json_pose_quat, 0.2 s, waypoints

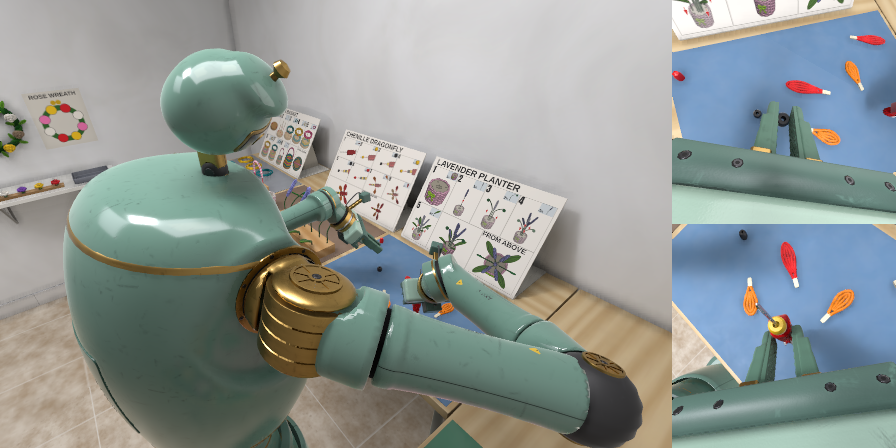R 461 -112 101, 35 49 -80, 82 -57 1, 19. L 514 92 119, 60 -35 -72, -52 -86 -2, 14. Base. Camera -70 -494 688, 52 68 -51, 79 -61 -2
{"right": {"position": [0.461, -0.112, 0.101], "rotation": [0.143, -0.839, -0.441, -0.283], "gripper": 0.019}, "left": {"position": [0.514, 0.092, 0.119], "rotation": [0.094, 0.892, -0.252, 0.363], "gripper": 0.014}, "base": [0.000, 0.000, 0.000]}

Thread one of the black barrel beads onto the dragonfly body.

{"right": {"gripper": 0.001}, "left": {"position": [0.501, 0.027, 0.155], "rotation": [0.188, 0.796, -0.475, 0.325], "gripper": 0.000}}
